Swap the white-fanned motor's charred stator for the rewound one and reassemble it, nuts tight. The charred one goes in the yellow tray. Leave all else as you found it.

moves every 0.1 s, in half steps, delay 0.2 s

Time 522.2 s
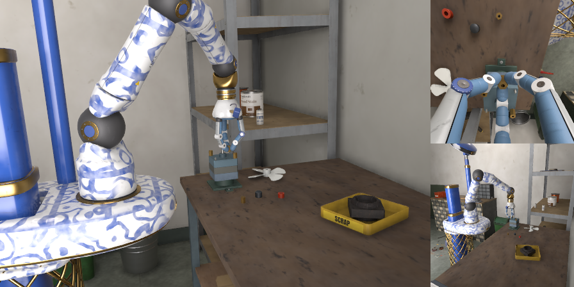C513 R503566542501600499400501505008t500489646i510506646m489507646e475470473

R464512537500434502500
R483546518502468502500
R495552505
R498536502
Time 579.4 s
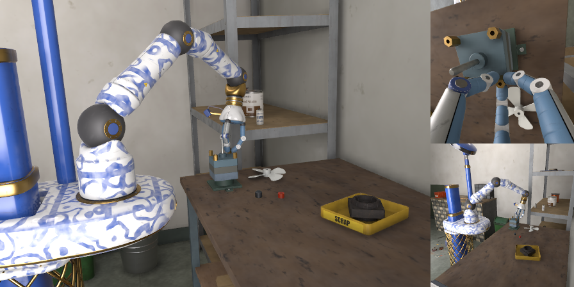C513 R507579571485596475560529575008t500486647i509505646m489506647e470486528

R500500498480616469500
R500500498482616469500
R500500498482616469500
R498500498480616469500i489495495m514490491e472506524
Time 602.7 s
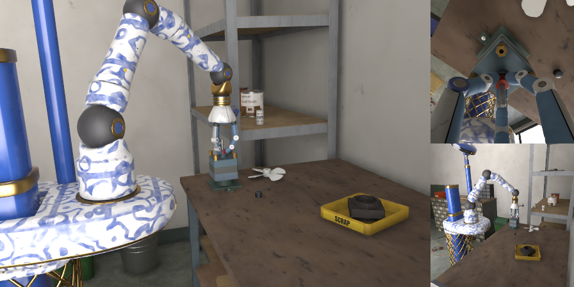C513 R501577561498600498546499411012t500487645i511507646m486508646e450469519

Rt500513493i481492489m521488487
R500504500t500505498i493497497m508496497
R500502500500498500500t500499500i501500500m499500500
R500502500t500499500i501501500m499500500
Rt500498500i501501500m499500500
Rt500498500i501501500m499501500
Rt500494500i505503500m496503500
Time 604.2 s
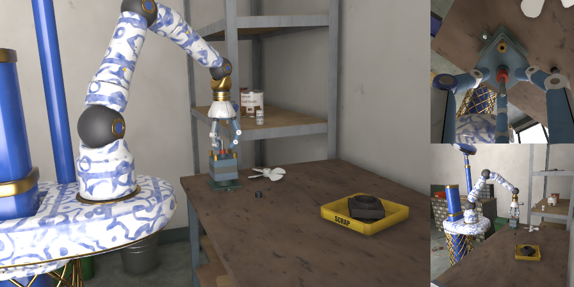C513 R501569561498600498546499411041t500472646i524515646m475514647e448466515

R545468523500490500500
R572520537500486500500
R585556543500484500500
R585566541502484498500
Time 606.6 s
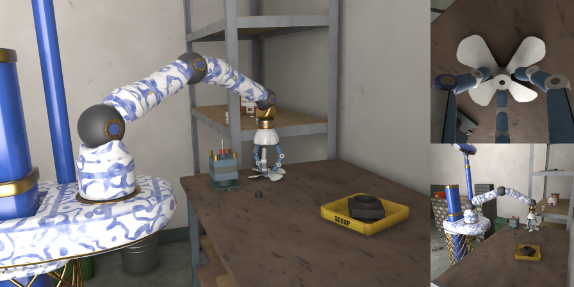C513 R540601581500600500568500426041t500472647i524515646m475514647e480508536

Rt500506500i497498501m505497500
hold
Rt500506500i496497501m505497500
Rt500506500i495497500m505497500
Rt500506500i495496500m505497500
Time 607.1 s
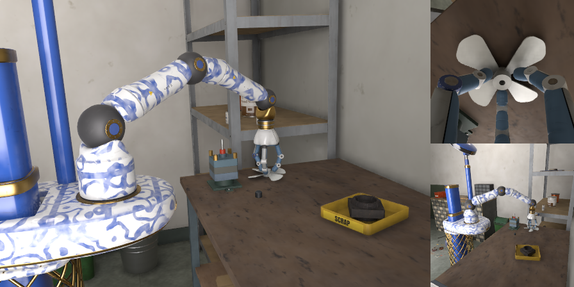C513 R540601581500600500568500426032t500477647i522513647m480512647e480508536

Rt500506500i494496500m505497500
Ri495497499m506497499
Rt500506497i492496496m508496496
Rt500514492i482490489m518490489
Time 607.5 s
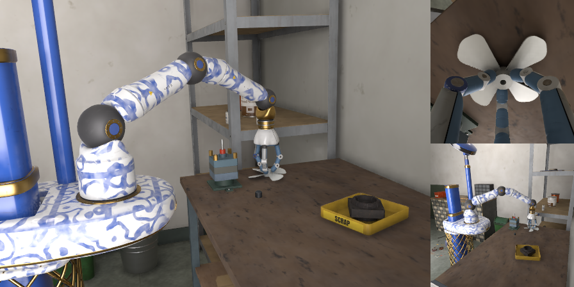C513 R540601581500600500568500426023t500482648i518511648m483510648e480507536

Rt500522487i472484481m527484481
R500494500t500523486i471483479m528484479
R500482500t500522487m528484480
R500460500m527485481
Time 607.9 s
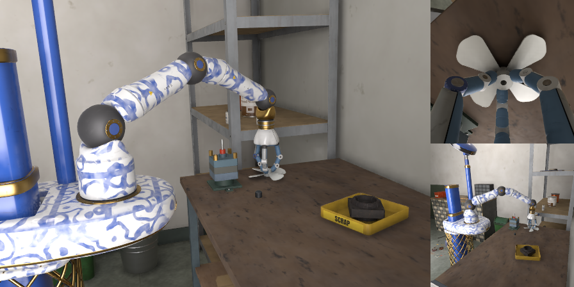C513 R540601581500600500568500426020t500484646i517510647m485509646e480507536

R500434500t500521488
R498412498
R494398497500502500500
R485394492500504500500
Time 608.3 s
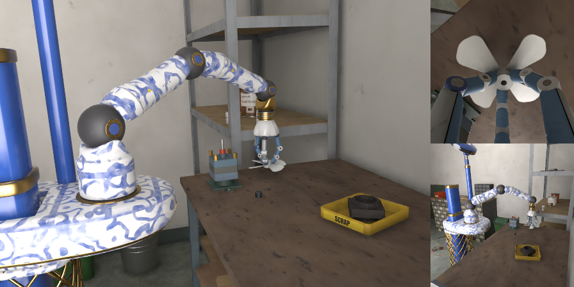C513 R540589581500600500568500426020t500484646i517510647m485509646e478501534

R472396486500504500500
R453406475500508502500
R436418467500512502500
R423436459500514500500
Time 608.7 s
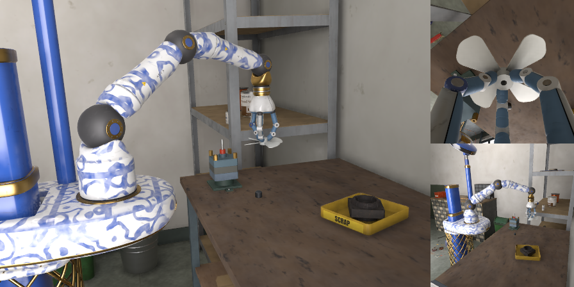C513 R535567578500600500565500424020t500484646i517510647m485509646e471488529

R412452453498514500500
R406464450498516502500
R404470450498516502500
R412486453500516502500
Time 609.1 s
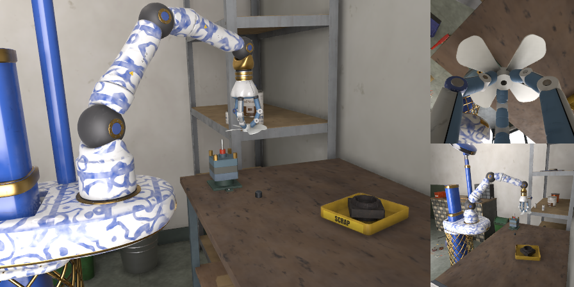C513 R517556569501600501556500417020t500484646i517510647m485509646e455471519

R427508461500512502500
R451524475498508502500
R479530489498504502500e489498505
R494522497
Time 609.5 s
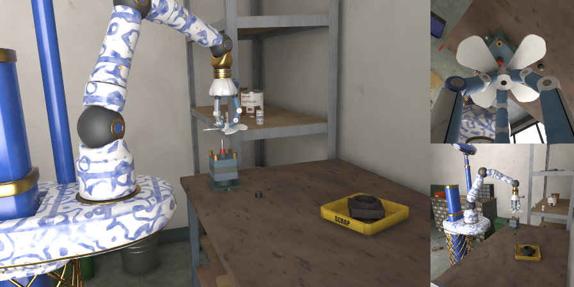C513 R502556561501600501549500413020t500484646i517510647m485509646e445463509

R500510500
R500502500
hold
R500500500
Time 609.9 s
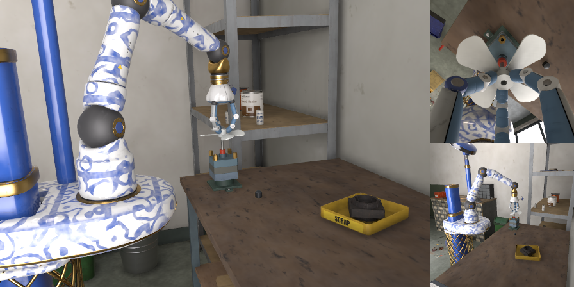C513 R501559561500600500548500412020t500484646i517510647m485509646e445463511

R498504500500500498500i470483479m527486482
R496508499499500496500
R494512501499500494500
R496512501
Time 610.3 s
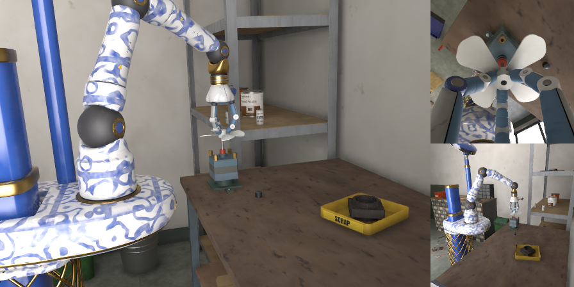C513 R501560561502600500548499412020t500484646i517510647m485509646e444463511

R500516500
R500520498
R500528500
R500538500
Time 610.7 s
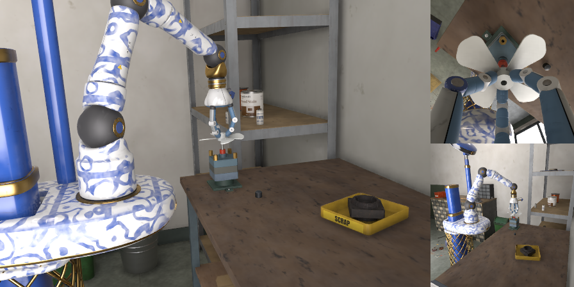C513 R500563561503600500548498412020t500484646i517510647m485509646e444463512

R500540500
R500532500
R500526500
R500524500
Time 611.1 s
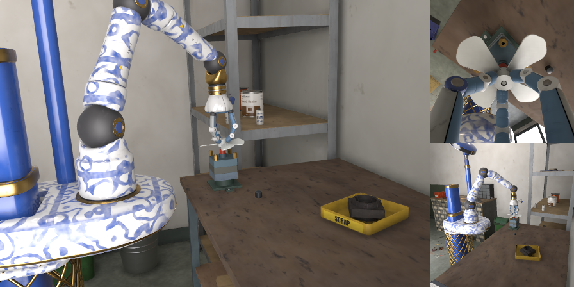C513 R500568561504600500548498412019t500484645i517510646m485509646e445465514

R500520500
hold
hold
R500506500t500511495i484490491m515492492
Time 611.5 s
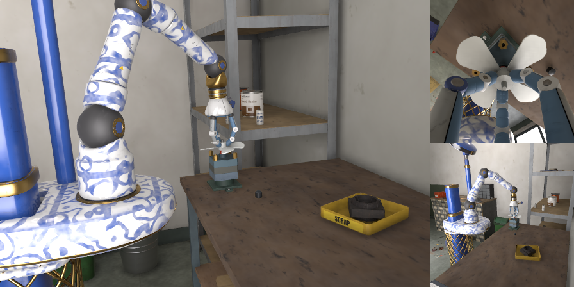C513 R500570561504600500548498412019t500484645i517510646m485509646e446465515

R500502500500498500500t500501500i499500500m501500500
R500500500t500499500i501500500m499500500
Rt500499500i501501500m499501500
Rt500498500i501501500m499501500
Rt500498500i501501500m498501500
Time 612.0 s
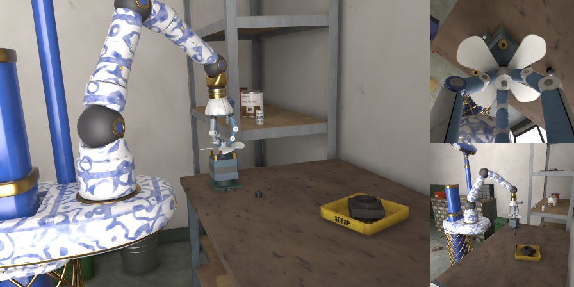C513 R500570561504600500549498413024t500482646i519512647m483510646e446465514

R500492500t500492500i505503499m493504500
R500476500t500490500i504502499m492504500
R500454500t500492500m494503500
R503440494t500497500i501500500m498501500
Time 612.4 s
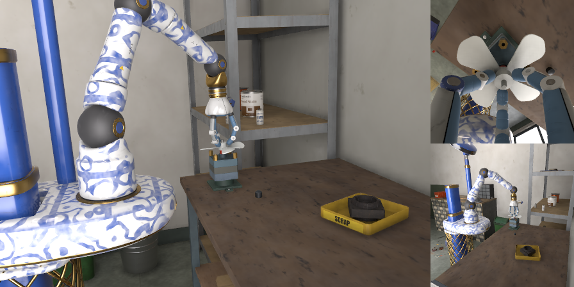C513 R500568561504600500549498413034t500476646i522514646m479513646e445464513

R524452471500500502500t500500501
R546476446
R561502430499500504500
R564520422
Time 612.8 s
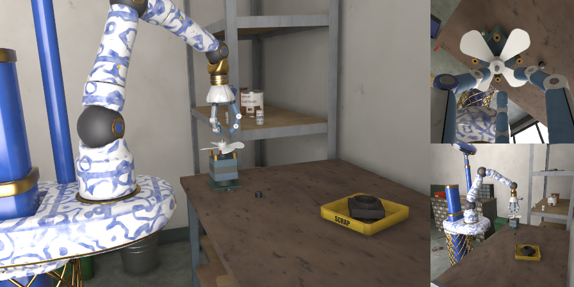C513 R505559555503600500549499413039t500473647i524514646m476514646e445462508

R566530421500500502500
R564532422
R559538426500502502500
R554548435
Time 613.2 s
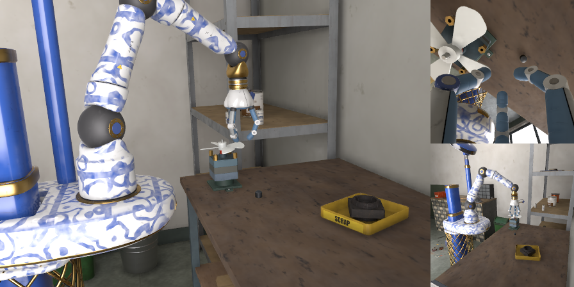C513 R519564538501600500549500413038t500473647i524514646m476514646e453464507

R537564455
R520574475
R508576489
R503572496
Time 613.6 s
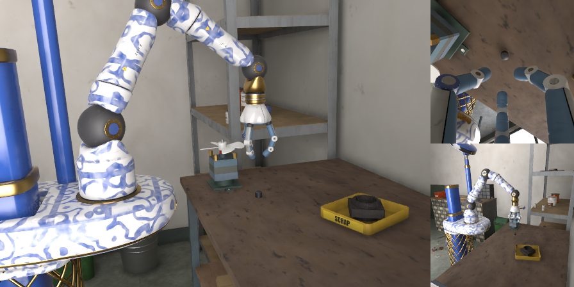C513 R527577528500600500548500412038t500473647i524514646m476514646e462469509

R500568502
R498564500
R500554500
R500540500
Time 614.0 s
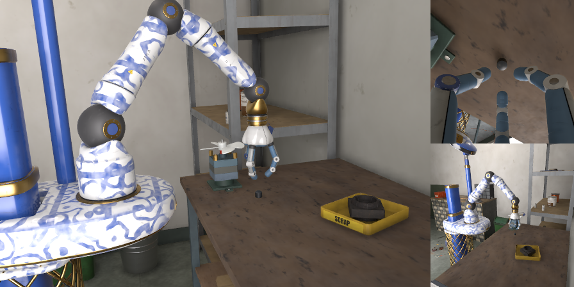C513 R527592528500600500548500412038t500473647i523514646m476514646e468474513

R500522500
hold
hold
hold
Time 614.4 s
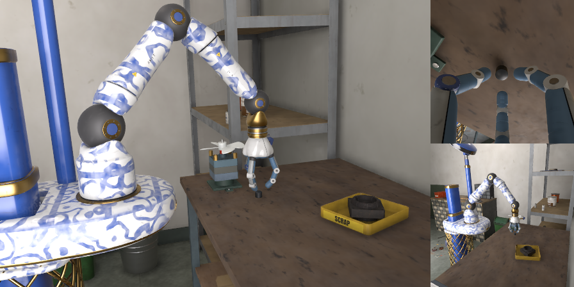C513 R527598528500600500548500412038t500473647i523514646m476514646e471477514

R498512500
R498522500
R500528500
R500526500
R500516498
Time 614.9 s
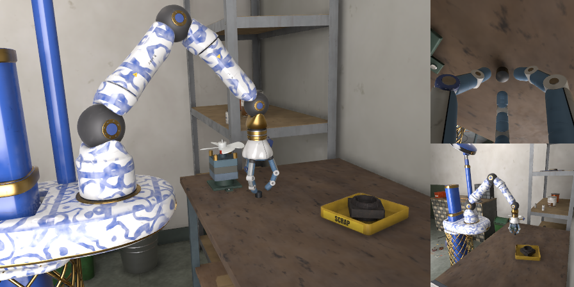C513 R527601528500600500548500412038t500473647i523514646m476514646e473478515

hold
R500500500
hold
hold
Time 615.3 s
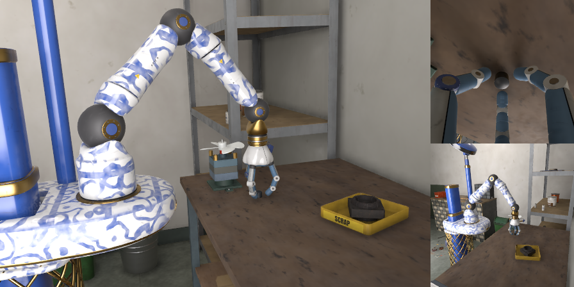C513 R527604528500600500548500412038t500473647i523514646m476514646e474480515

hold
Rt500506500i496498501m503498501
hold
Ri496497500m504498500
Rt500506500i495497500m505497500
Rt500506500i495497500m505497500
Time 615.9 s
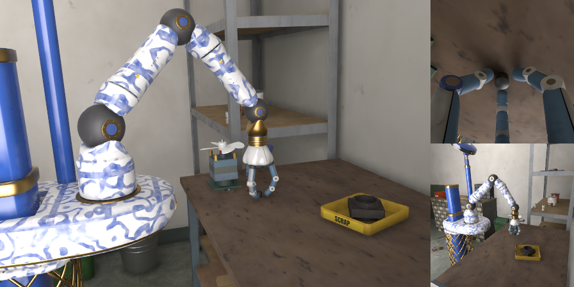C513 R527604528500600500548500412030t500478647i520512647m479512647e474480516

Rt500506500i495497500
Rt500506500i495497500m505497500
Rt500506500i494497500m505497500
Rt500504498i495497497m505497497
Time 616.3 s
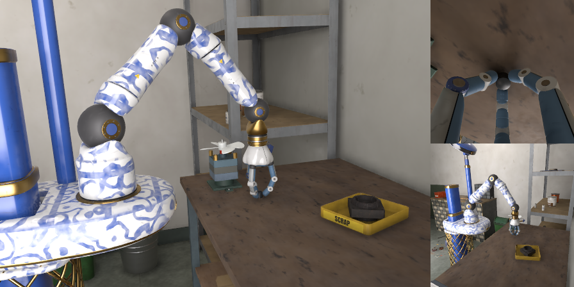C513 R527604528500600500548500412020t500484647i516509647m483510647e474480516

Rt500507495i489494493m511494494
Rt500512493i484491490m516491490
hold
R500494500
R500482500
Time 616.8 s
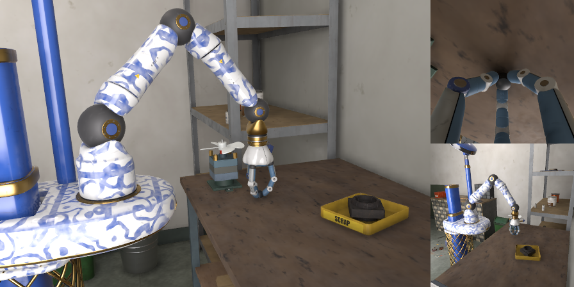C513 R527604528500600500548500412016t500486646i515508647m484509646e474480516

R500466500
R500446500
R500432500
R500426500
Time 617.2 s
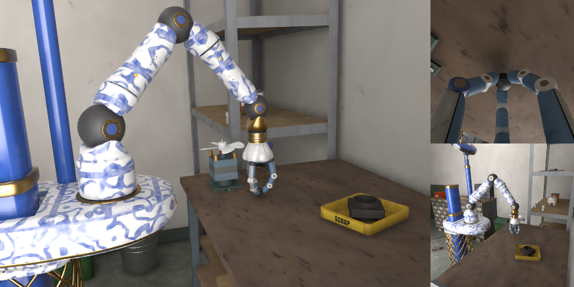C513 R527599528500600500548500412016t500486646i515508647m485509646e471476514

R500424500
R500422500
R493420507
R483416520
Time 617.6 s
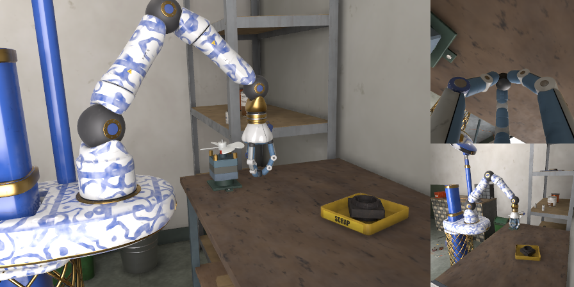C513 R527583528501600500548500412016t500486646i515508647m485509646e463469509

R468424540
R453440560
R443456573
R439464576
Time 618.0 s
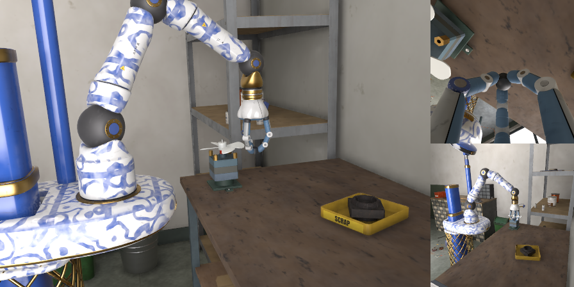C513 R522566534501600500548500412016t500486646i515508647m485509646e454464506

R438466578
R438468578
R444480569
R456504554
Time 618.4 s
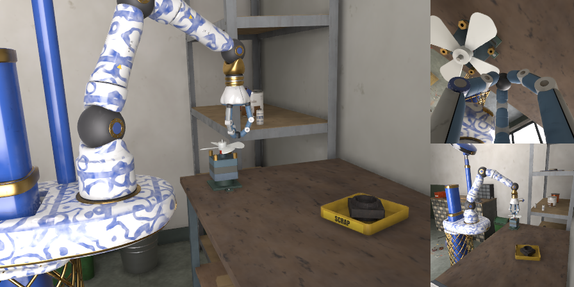C513 R509558550501600500548499412016t500486646i515508647m485509646e447462508

R471522536
R488528516
R497522504
R500510498
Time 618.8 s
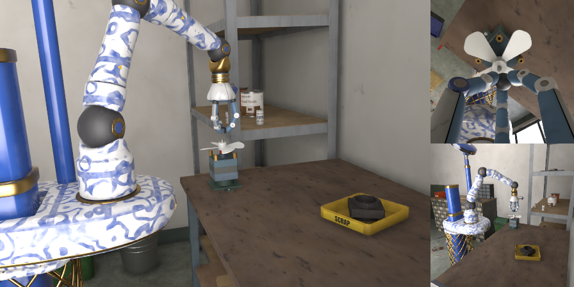C513 R501559561500600500548500412016t500486646i515508647m485509646e446463511

hold
hold
R500504502
R499510504
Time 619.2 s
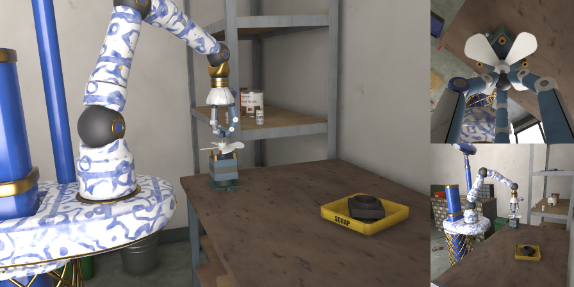C513 R501562561500600500548500412016t500486646i515508647m485509646e446464511

R499512504
R500512502
R500510500
R498510498
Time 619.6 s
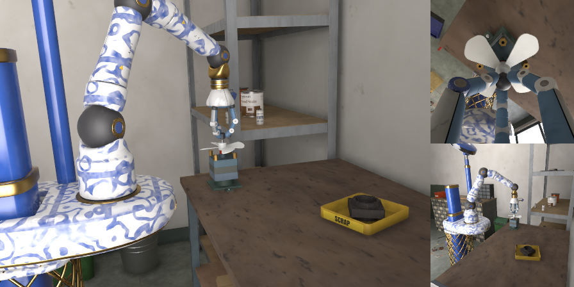C513 R501564561500600500548500412016t500486646i515508647m485509646e446464512

R498512500
R500512500m516493492
hold
hold
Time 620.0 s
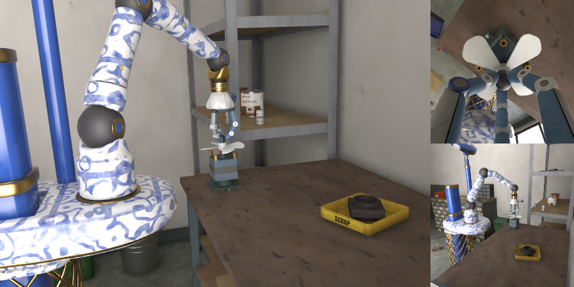C513 R501566561500600500548500412016t500486646i515508647m485509646e447465513

R500502500498498502500t500508496i488494494m512494494
R500500500t500503499i496498498m504498498
R500500500500498500500t500499500i500501500m499500500
Rt500499500i501501500m499500500
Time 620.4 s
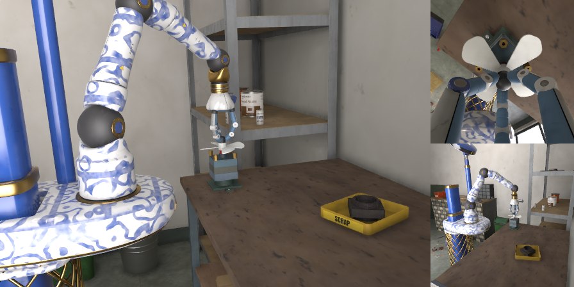C513 R501566561500600499549500413016t500486646i515508647m485509646e447465513

Rt500498500i501501500m499501500
R500500498t500498500i502501500m498501500
R501492496t500493500i505503500m495503500
R503480496t500491500i506503500m494503500
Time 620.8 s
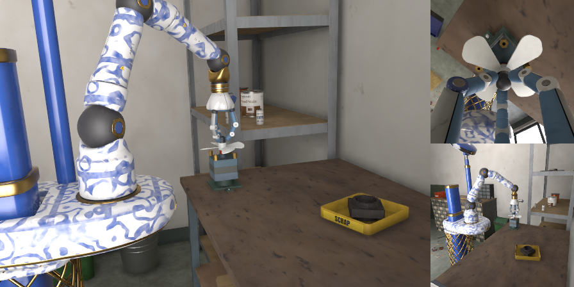C513 R501566561500600500549500413021t500484647i517510647m483510647e447465513

R502472498t500493500i504502500m496502500
R500470498m499501500
R500478500
hold
